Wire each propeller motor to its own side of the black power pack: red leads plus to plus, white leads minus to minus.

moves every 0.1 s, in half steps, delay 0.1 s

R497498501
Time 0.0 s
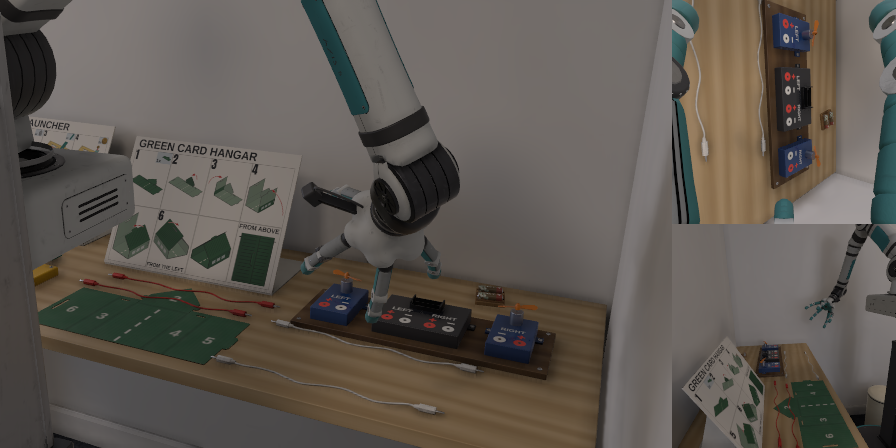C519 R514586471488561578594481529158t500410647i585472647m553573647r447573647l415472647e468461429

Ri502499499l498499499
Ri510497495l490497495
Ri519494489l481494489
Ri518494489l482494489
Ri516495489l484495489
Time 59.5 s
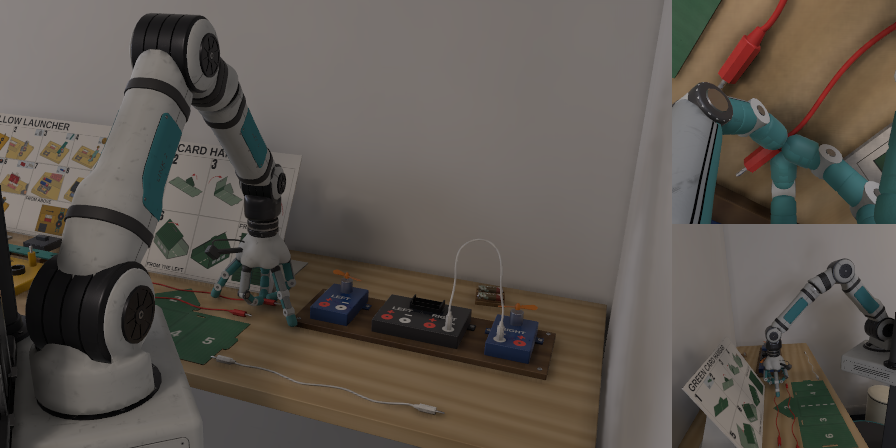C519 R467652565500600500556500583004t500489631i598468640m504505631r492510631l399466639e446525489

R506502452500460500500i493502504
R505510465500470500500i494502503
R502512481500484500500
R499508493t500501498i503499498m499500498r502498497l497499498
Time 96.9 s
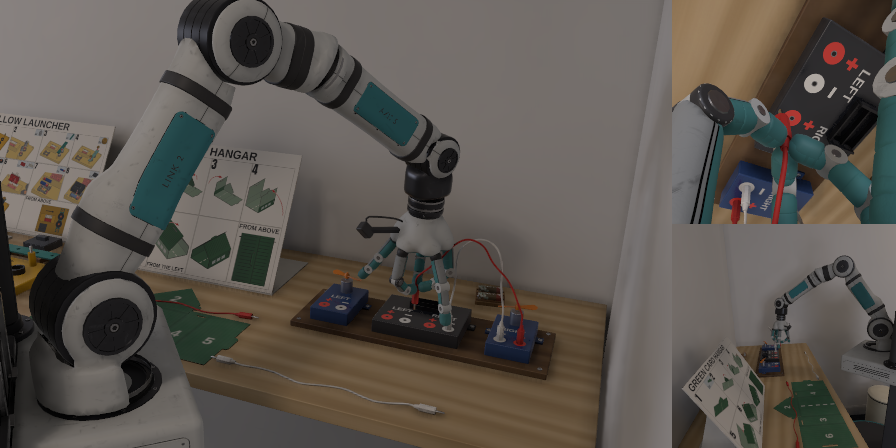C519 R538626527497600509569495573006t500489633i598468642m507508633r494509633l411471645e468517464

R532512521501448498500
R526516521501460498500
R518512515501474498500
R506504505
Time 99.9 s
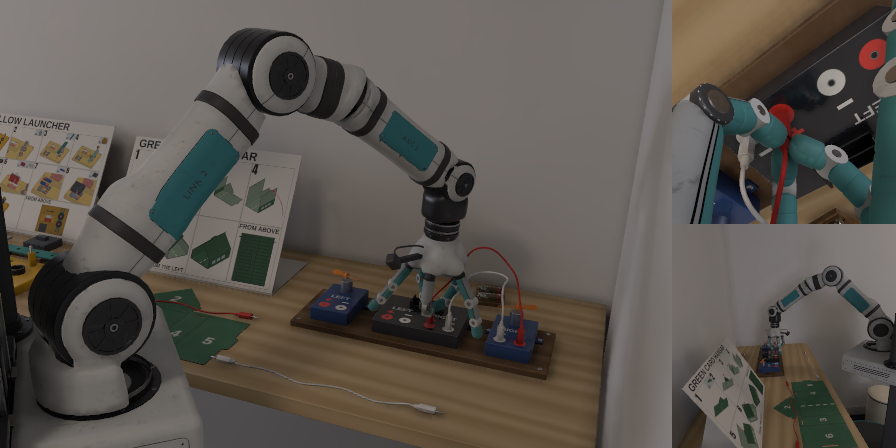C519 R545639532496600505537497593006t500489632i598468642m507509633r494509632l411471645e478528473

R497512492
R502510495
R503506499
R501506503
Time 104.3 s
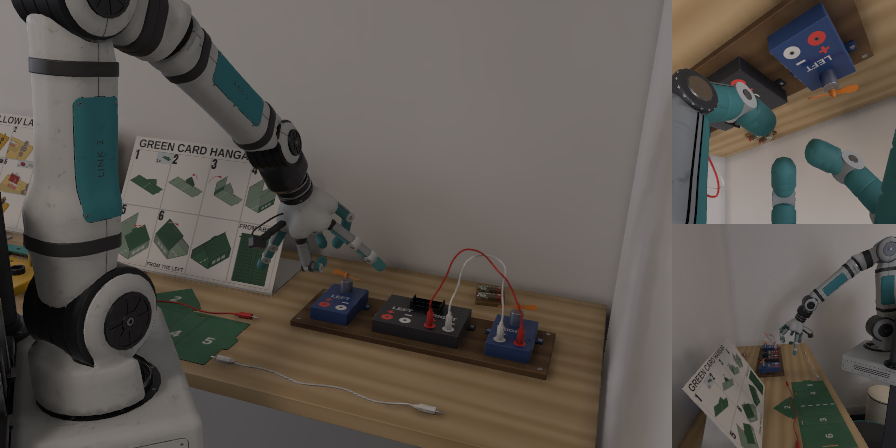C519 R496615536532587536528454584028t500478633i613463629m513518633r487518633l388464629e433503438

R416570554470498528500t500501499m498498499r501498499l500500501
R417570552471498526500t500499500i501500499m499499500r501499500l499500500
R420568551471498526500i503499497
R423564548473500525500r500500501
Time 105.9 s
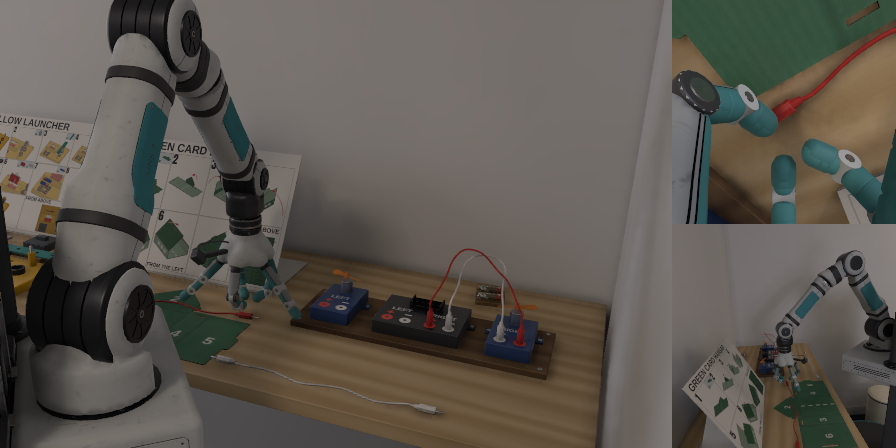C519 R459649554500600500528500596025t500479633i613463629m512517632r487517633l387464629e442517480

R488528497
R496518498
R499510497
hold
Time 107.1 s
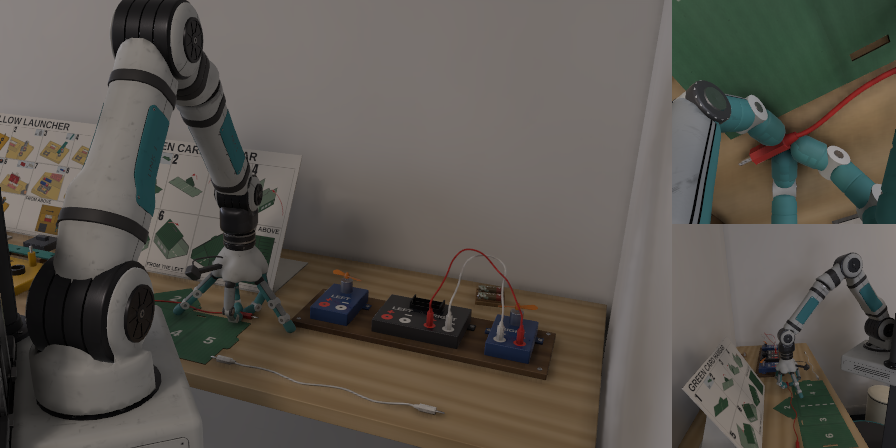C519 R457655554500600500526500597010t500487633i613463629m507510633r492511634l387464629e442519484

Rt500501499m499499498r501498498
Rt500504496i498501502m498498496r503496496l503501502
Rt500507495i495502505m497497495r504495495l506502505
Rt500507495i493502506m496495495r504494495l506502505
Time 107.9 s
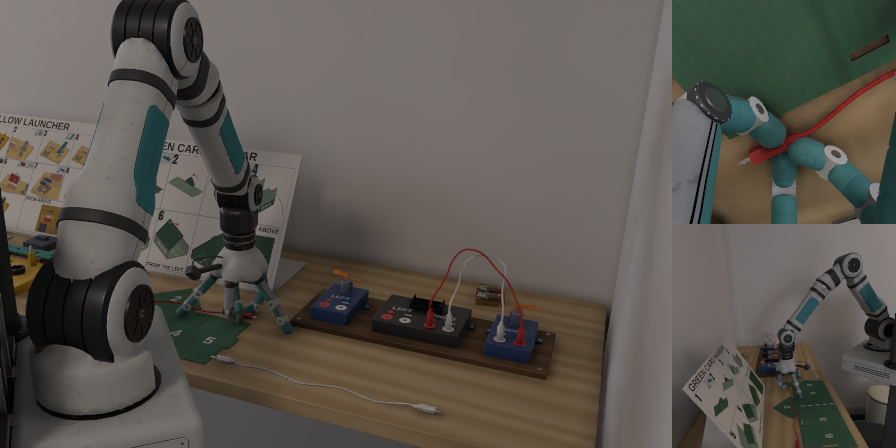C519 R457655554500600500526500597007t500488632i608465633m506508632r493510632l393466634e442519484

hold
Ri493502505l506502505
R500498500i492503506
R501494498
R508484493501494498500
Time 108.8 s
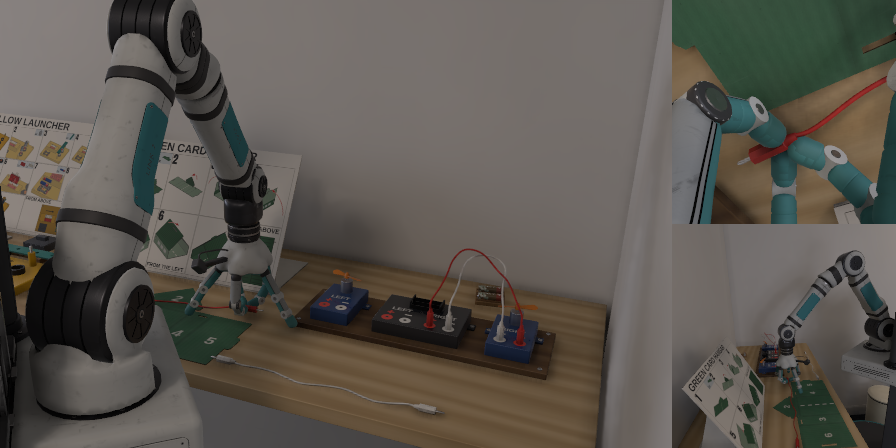C519 R461649552500600500517500598007t500488632i599468641m506508632r493510633l399468640e442517479

R574432453500454500500i499501501
R574438454500448500500
R566448457501446498500i499501501
R557464462499444497500i501500499
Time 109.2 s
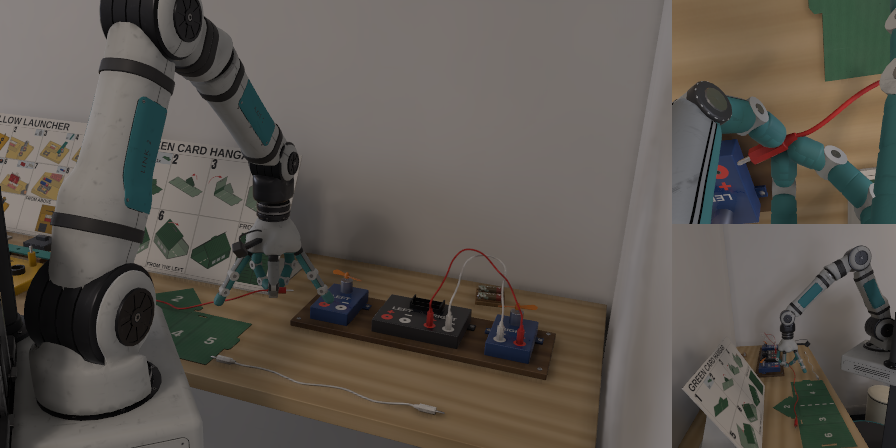C519 R475635543499600501485499599007t500488632i597469642m506508632r493510633l400468640e445511467

R551478466498440499500i502499498
R544490472498438499500i502499499
R540498474501438498500i498500501
R538502475501438498500
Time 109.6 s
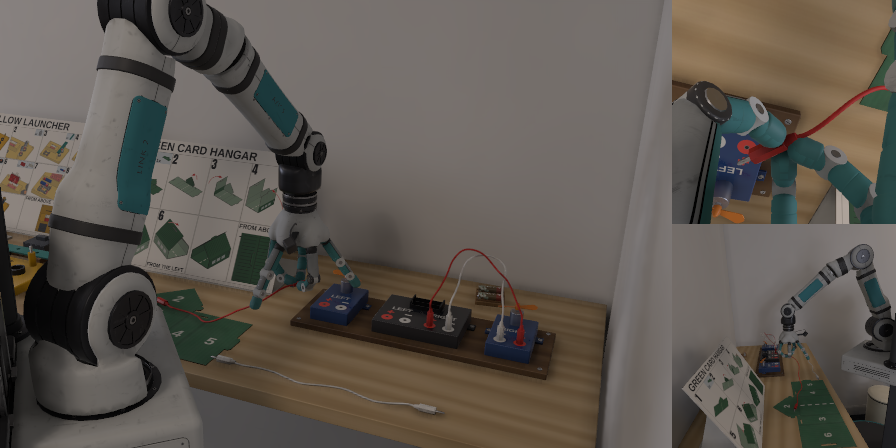C519 R487630536499600500445499583007t500488632i598468641m506508632r493510633l400468640e447509462

R535506476500442500500i500500499
R533518480498450499500i500501500
R531532485499460497500i498501501
R525546494501472498500i496501502
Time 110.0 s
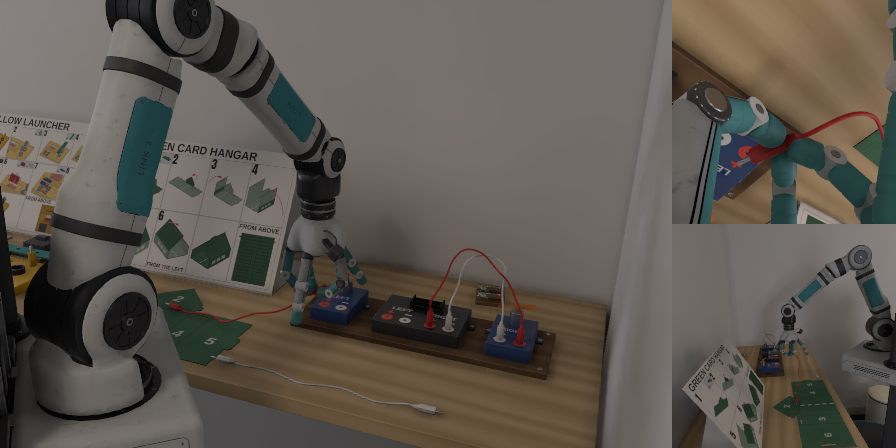C519 R494632531499600500415499553007t500488632i596469642m506508632r493510633l400468640e449510462

R521556498500480500500
R518554504500488500500
R515544507501494498500i497501501
R510530511501496498500
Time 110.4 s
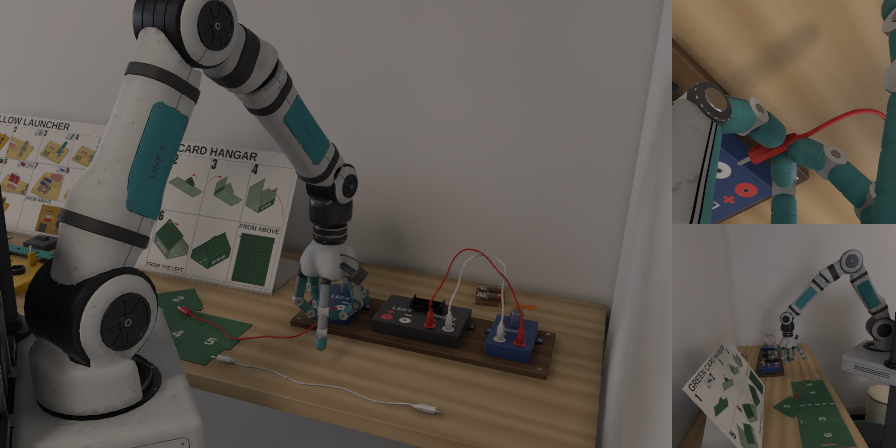C519 R499644531499600500408499539007t500488632i592470644m506508632r493510633l400468640e455514468

R507518510
R504506511
R504498511
R502492505
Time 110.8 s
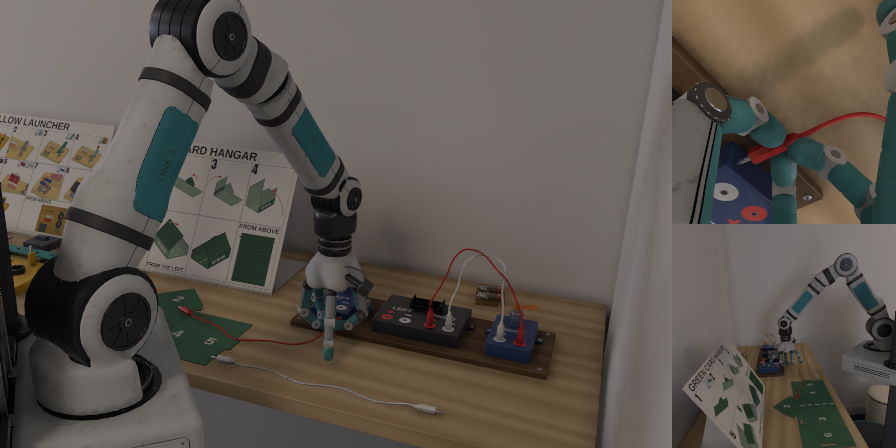C519 R501649534500600500407500537007t500488632i589471645m506508632r493510633l400468640e458517472

R503486503
R503482503
R502482505
R502482505503500499500
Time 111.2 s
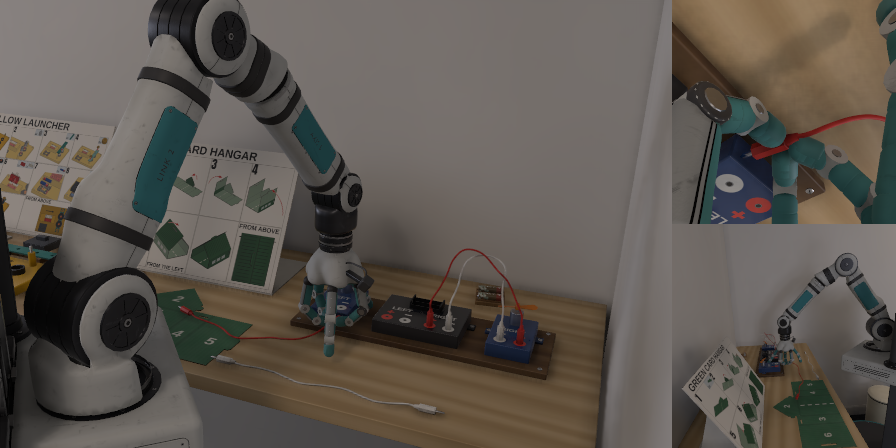C519 R502647534500600500407500537007t500488632i589471645m507508632r494510633l400468640e458517472

R502482505
R504482506505500498500
R503482508508500497500
R503482508511500496500
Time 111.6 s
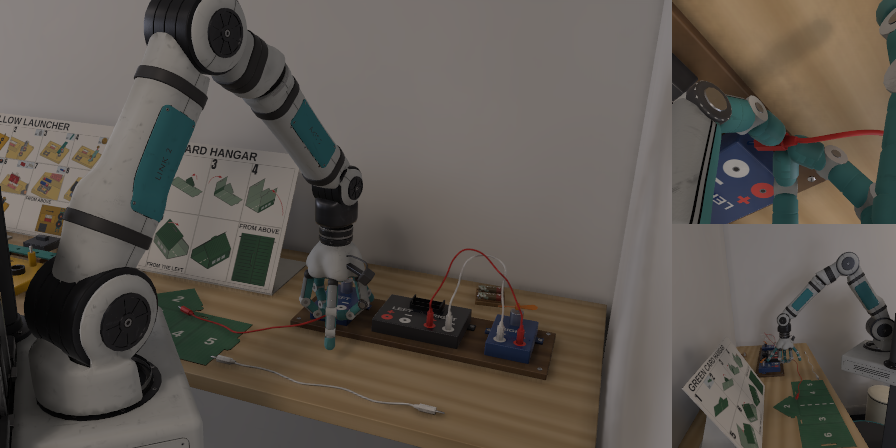C519 R502644535500600501407500537007t500487633i589471645m507508632r494510633l400468640e457516471

R503484508511500496500
R504486506511500496500t500505497i499500500m497497498r502496497
R505486509511500496500
R504488511511500494500
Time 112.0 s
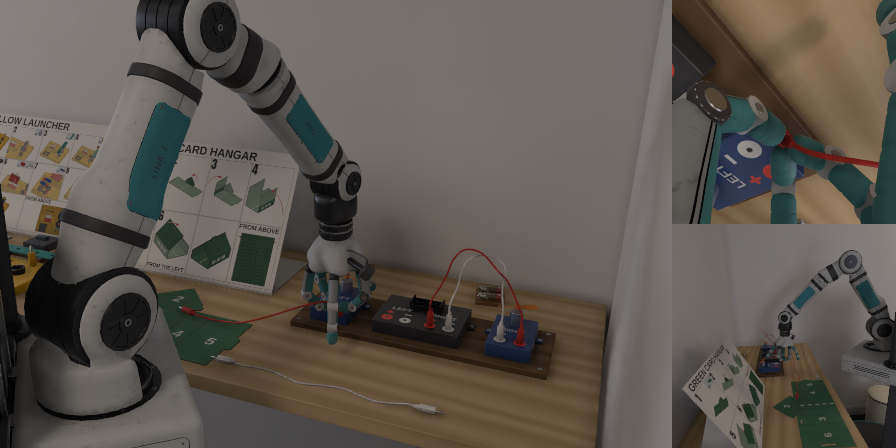C519 R503641538503600508407500537006t500487633i589471645m506508632r494508632l400468640e455514468

R504490511511500496500t500505496
R504492511508500497500
R504492511505500498500
R500486504
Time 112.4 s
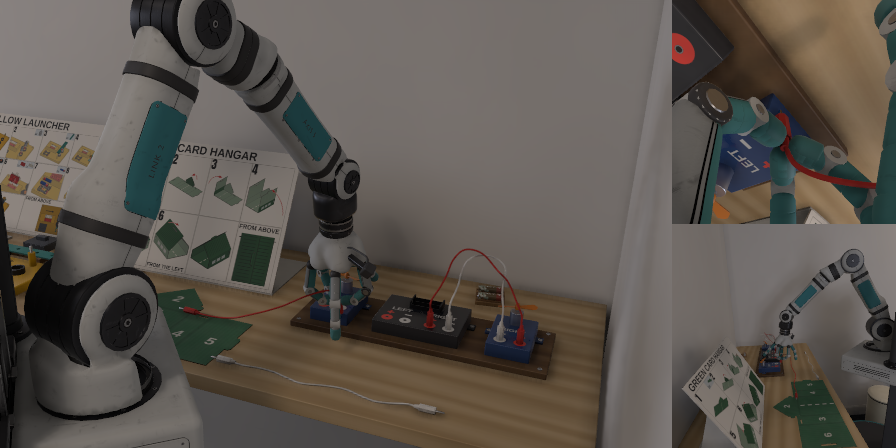C519 R504639541506599515407500537006t500488632i588471645m506509632r493508633l400468640e454513467

R498476495
R497472492
R499474493
R498484495
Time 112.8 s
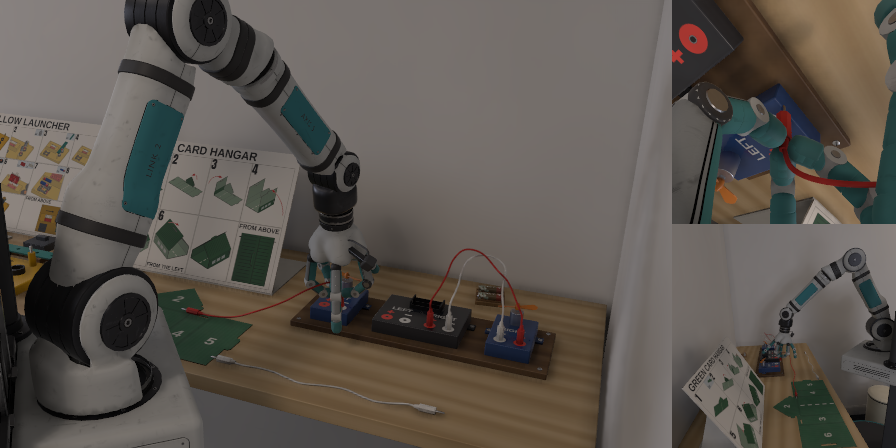C519 R504635541507598516407500537006t500488632i588471645m506509632r493508633l400468640e453512464

hold
hold
hold
R502496495499508502500t500507495i502500499m496494495r505495495
R506494487500516504500t500509493m495492493r506493493
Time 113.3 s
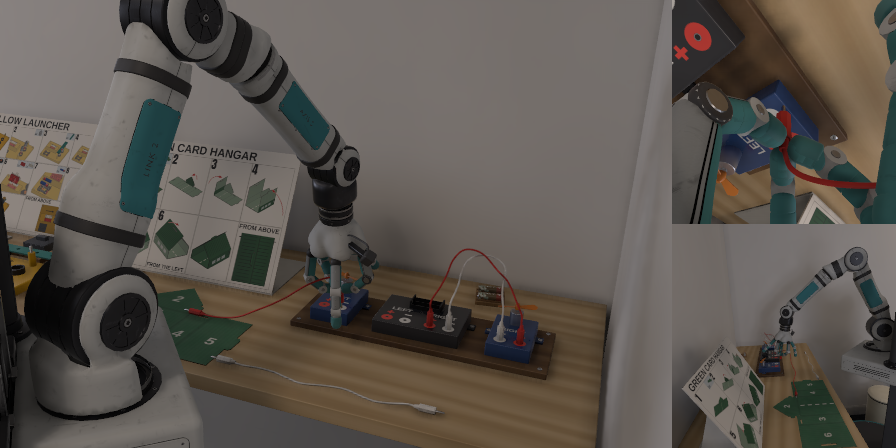C519 R504633540506598516407500537006t500488632i588471645m506509632r493508633l400468640e452511464

R511490476500530504500i501500500
R516486465498542505500t500510493m494492493
R521486463497554507500t500510492m494491492r507492492
R525486470498562510500t500512491m493490491r507491491
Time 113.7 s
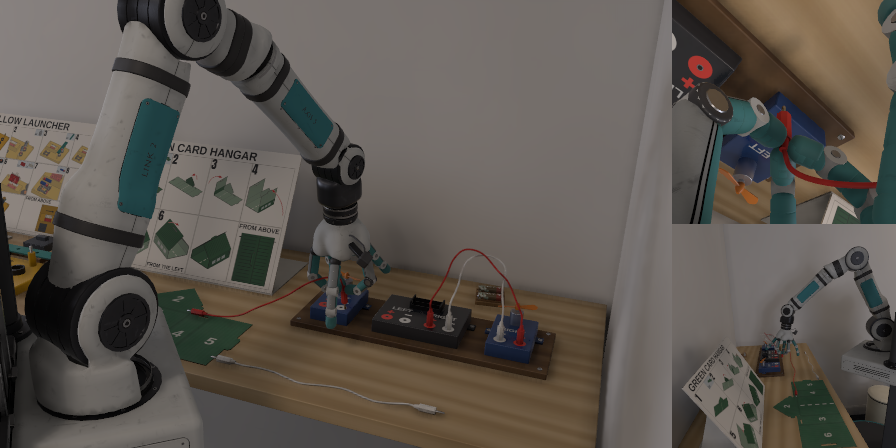C519 R506632536506599514417497555006t500489632i590471644m506509632r493508633l400468640e452510461

R529488480499566508500t500513489m492489490r508490490
R530492492497566507500
R530496502497566507500
R533498510499566506500
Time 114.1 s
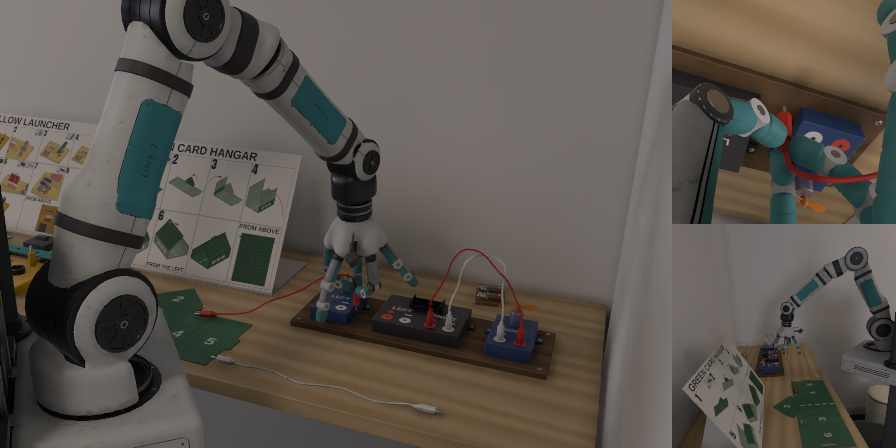C519 R512630532506599510451494587006t500489632i590471645m506509633r493508633l400468640e454511461

R534498513500566504500
R532498512498564504500
R532498517498562504500
R533498519499558502500
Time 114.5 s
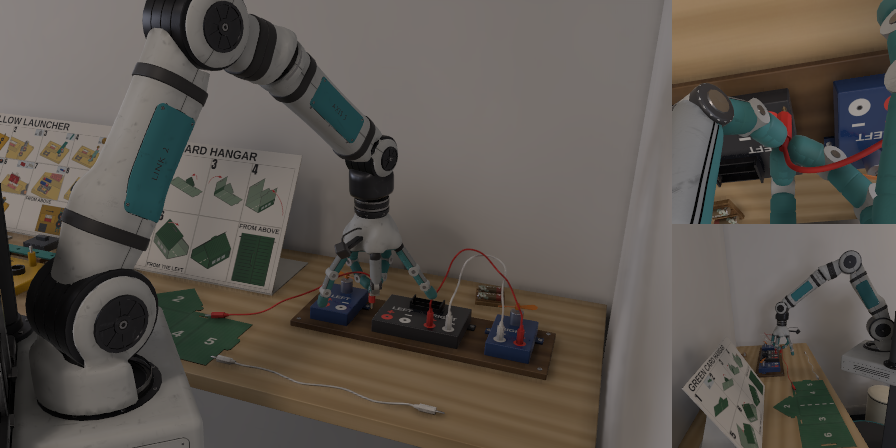C519 R519630535505600506498494600006t500489632i590471645m506509633r493508633l400468640e459514466

R530498520499548502500
R524498520500538500500
R514498513500522500500
hold
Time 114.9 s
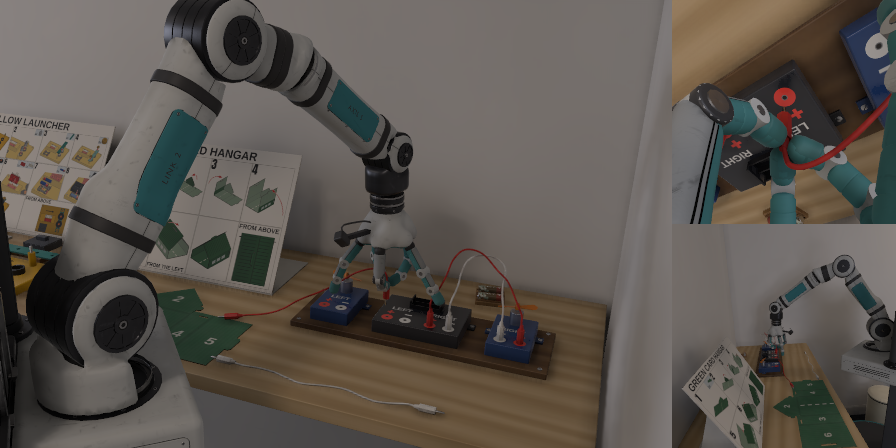C519 R526630539505600503534496594006t500489632i590471645m506509633r493508633l400468640e463518470

hold
hold
hold
hold
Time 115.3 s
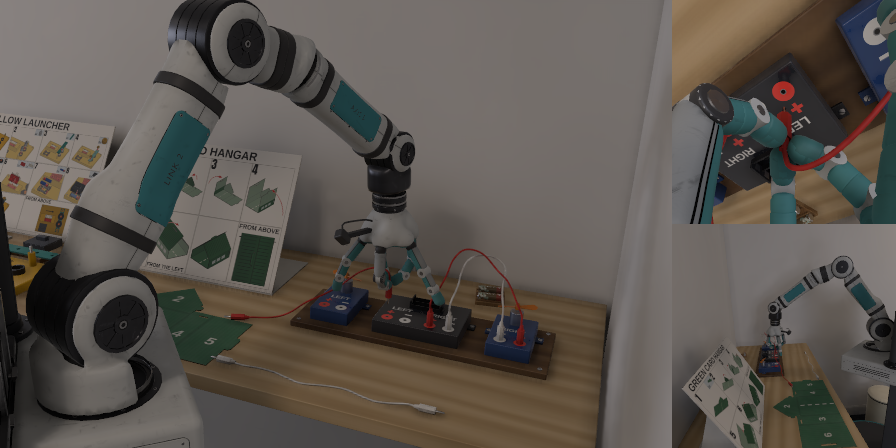C519 R527630540505600503537496593006t500489632i590471645m506509633r493508633l400468640e464518471

hold
hold
hold
R499504497
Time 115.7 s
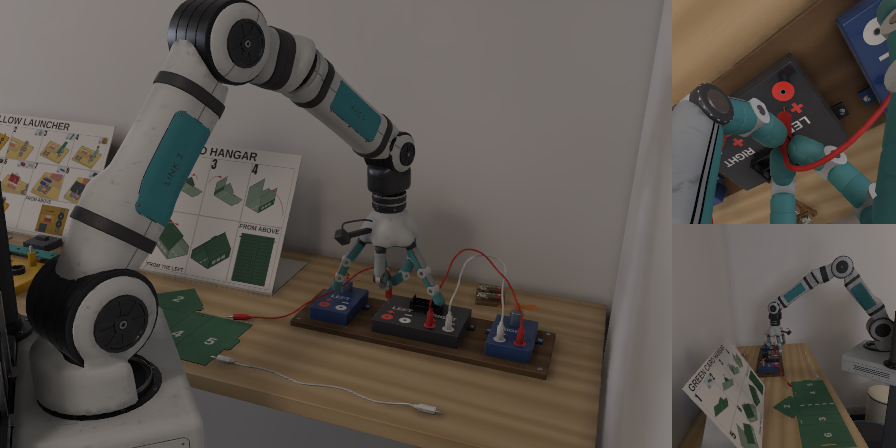C519 R527630540505600503537496593006t500489632i590471645m506509633r493508633l400468640e464518471

R499508497
R499510497
R499510497
R499510497499500502500
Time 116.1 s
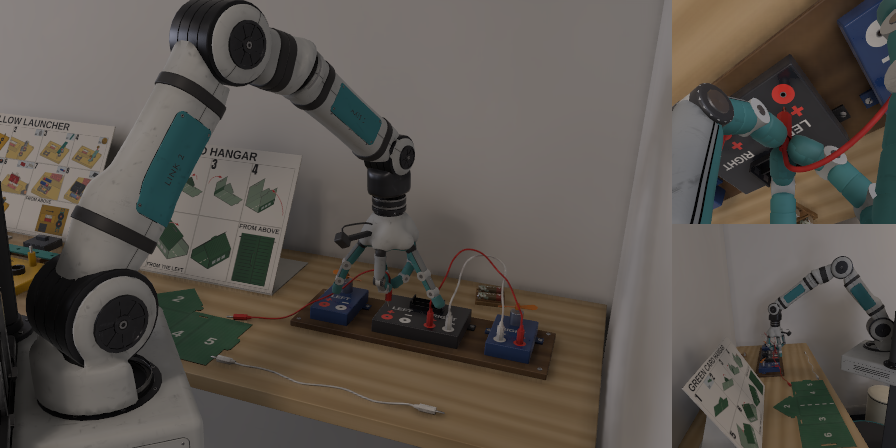C519 R527632540505600503537496593006t500489632i590471645m506509633r493508633l400468640e464519472

R499508497
R499508497
R499510497
R499510497
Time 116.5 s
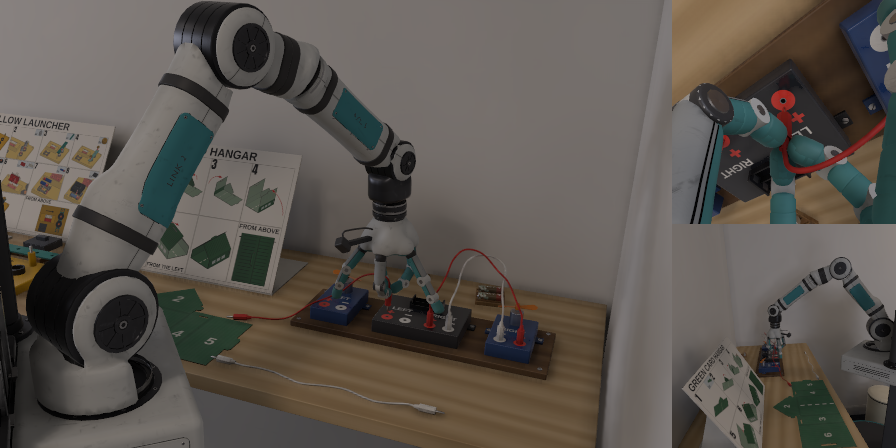C519 R527634540504600502537496593006t500489632i590471645m506509633r493508633l400468640e465520473

R499510497
R499508497
R499508497
R499510497
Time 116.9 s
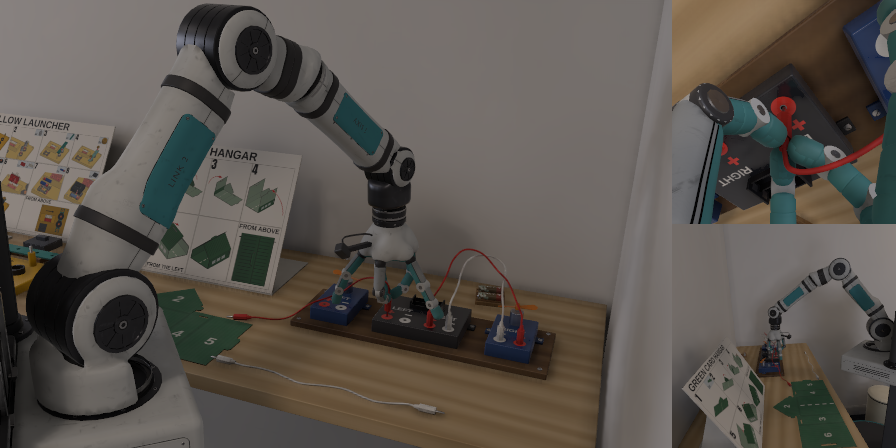C519 R527637540504600502537496593006t500489632i590471645m506509633r493508633l400468640e466521473

R497512497
R497514497
R499514497
R497516497
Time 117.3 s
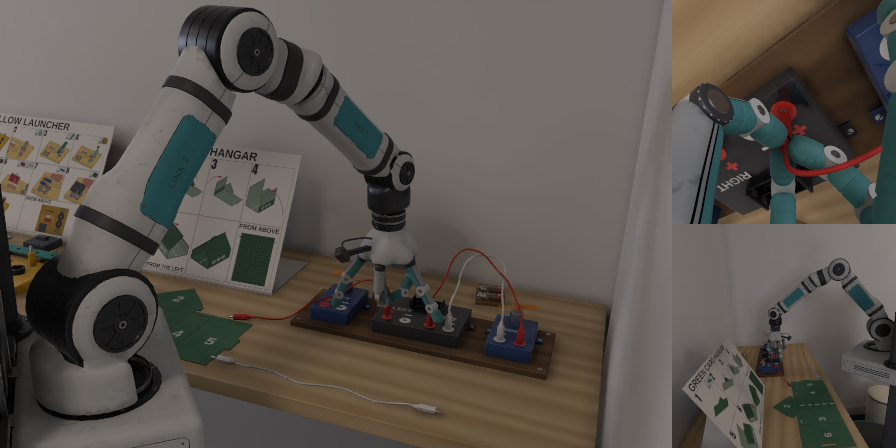C519 R526638540505600502537496593006t500489632i590471645m506509633r493509633l400468640e466521474

hold
hold
R496512494
R495514491
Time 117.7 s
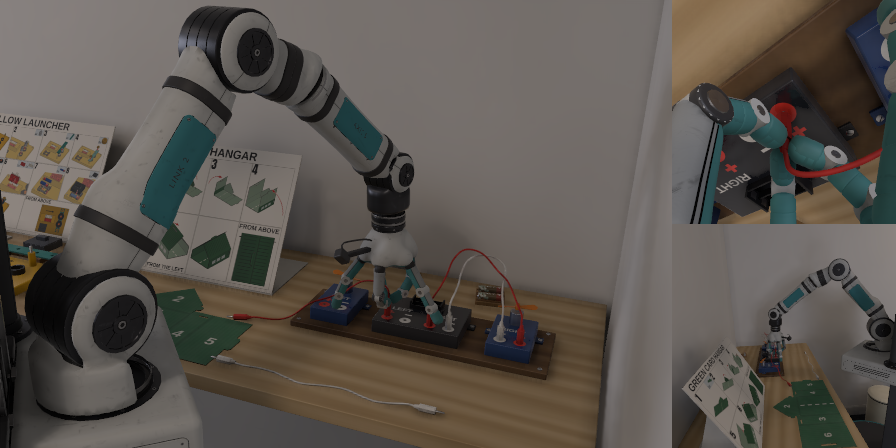C519 R526639540505600503537496593006t500489632i590471645m506509633r493509633l400468640e467521474

R499512493
R502506495
R503506499
R501506503
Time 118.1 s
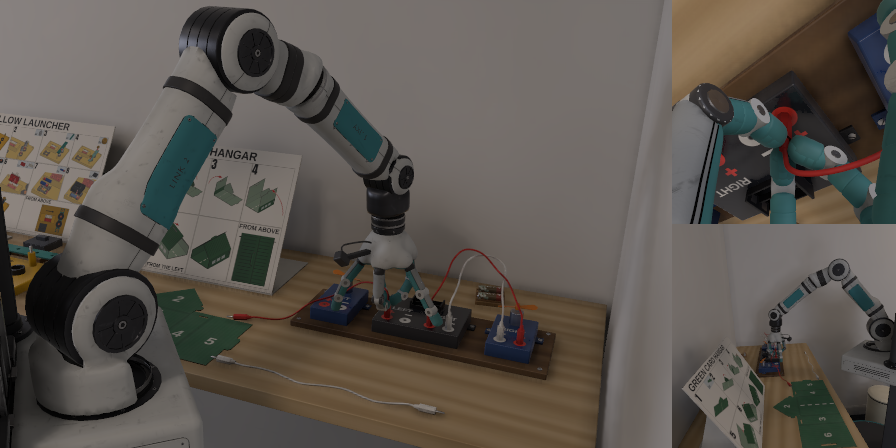C519 R526640540505600503537496593006t500489632i590471645m506509633r493509633l400468640e467521474

R497506501
R494506499
R494506495
R494506493
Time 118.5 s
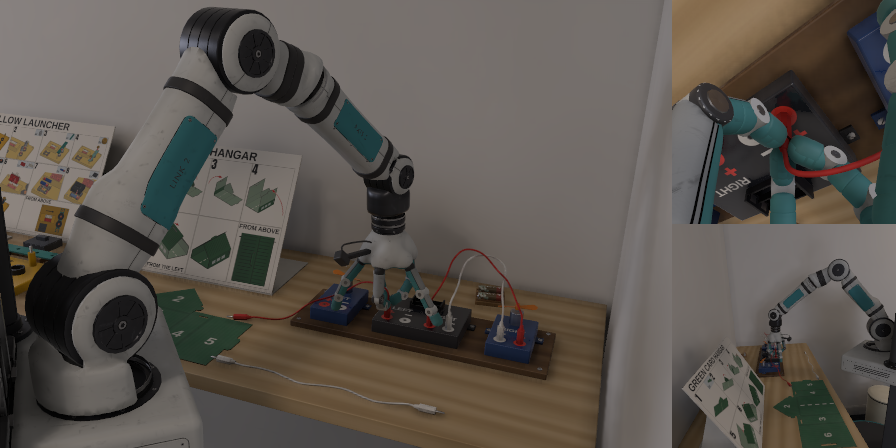C519 R526640540505600502537496593006t500489632i590471645m506509633r493508633l400468640e467522474

R498506495
R499506497
R499506497
R499506497
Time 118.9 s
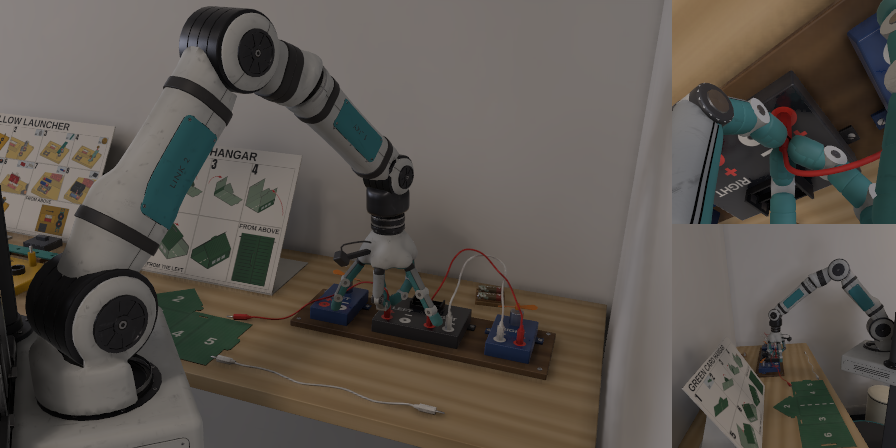C519 R526640540505600502537496593006t500489632i590471645m506509633r493508633l400468640e467521474

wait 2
R499504497
R499502497t500509493m494491493r507492493
Rt500503498m498497498r502497498
Rt500499500m500501500r500501500
hold
Rt500499500m501501500r499501500
Rt500498500m501502500r499502500
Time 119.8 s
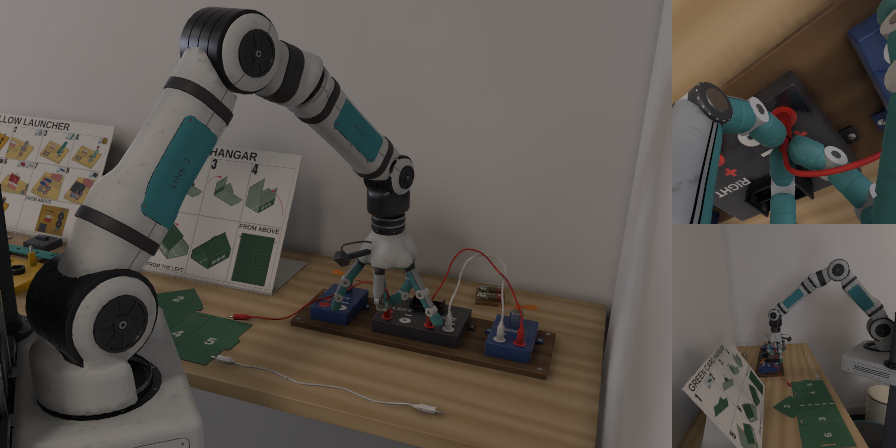C519 R526640540504600502537496593007t500488632i590471645m506509632r492509633l400468640e467522474

Rt500496500m502503500r498503500
R499498497t500492500i508497496m504506500r496506500l496499497
Rt500492500i515495491m505507500r496507500l492497493
Rt500495501i516495490m504505500
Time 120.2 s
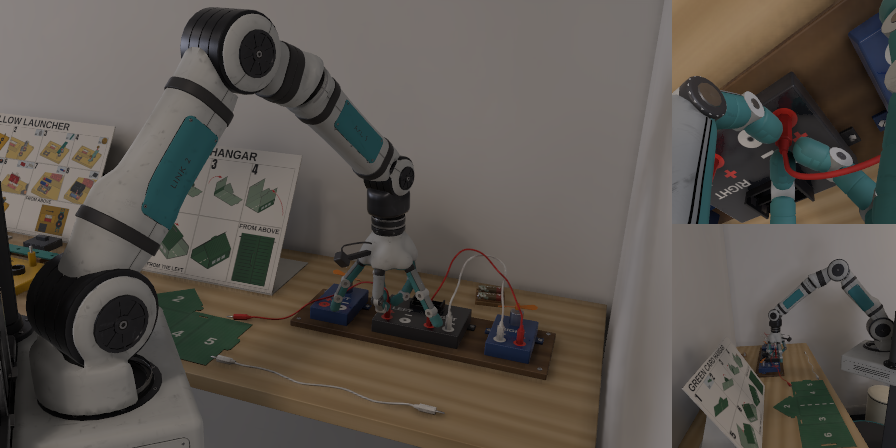C519 R526640540504600502537496593017t500482632i593470643m509513632r490513633l399467639e467522474

Ri514496490l494498495
Ri510497492l495498496
R499496497t500499500i507498494m501501500r499501500
R499488497t500495500m503504500r497504500l491497492
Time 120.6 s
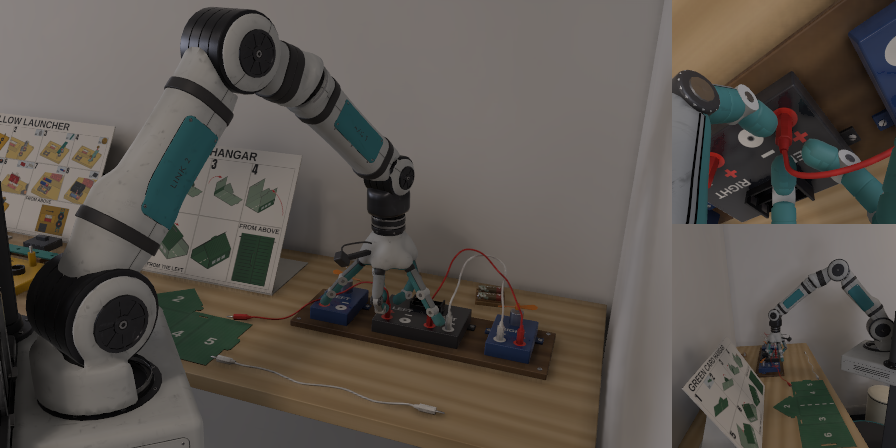C519 R526640540504600502537496593026t500479633i609465632m512517632r488517633l395466636e467522474

R499478497t500492500m505507500r495507500l493498494
R499466497503500497500t500490501m507509501r494509501l496499496
R497454497510500493500t500490503i501499499m506508504r494508503l498500498
R496444494520498485500r496506503l499500499
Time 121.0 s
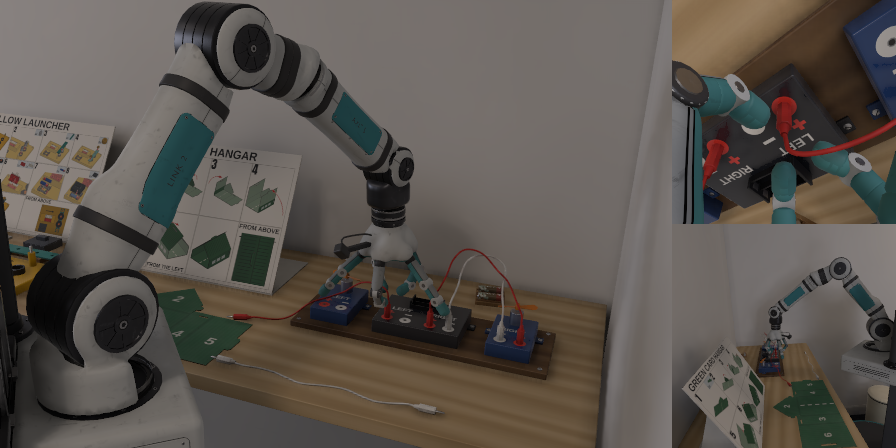C519 R526635540506600504537494593043t500470633i612464630m517524633r483524633l388464630e465520473

R497440492529498476500t500497502
R493444490536500468500
R489450491543500464500
R474460490538498469500
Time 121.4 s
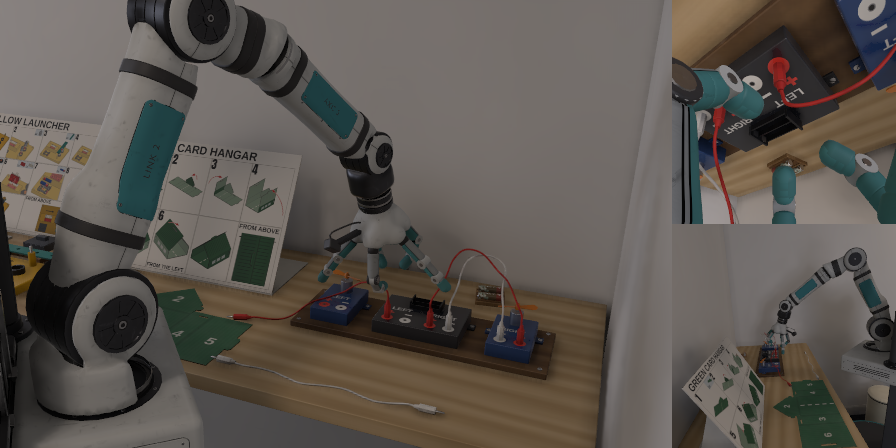C519 R526623539524594526532467589053t500465636i613463629m520528636r480528636l387463629e455511461

R457472489530496477500t500503497m500499498r501498498
R432486491519492487500t500507497m498497497r503496497
R410496490511490496500t500510497m496494497r505493497
R394506491504488502500t500510499m494492498r506491498
